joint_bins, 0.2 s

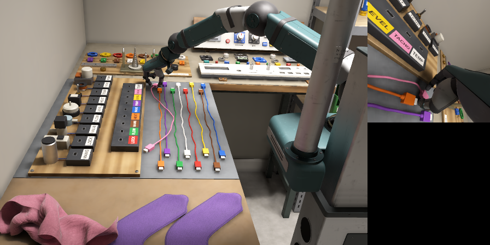R joints -43 64 58 17 -30, 624 522 19, 30 -13 -94, 39 92 0, 14, tips 15 26 124, 15 68 125, 6 44 74. Torso joints 626. Base. Camera -730 518 608, 87 -8 -49, -6 -100 6

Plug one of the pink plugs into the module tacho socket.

128 130 127 127 128 37 128 128 128 128 128 128 128 128 128 128 128 128 128
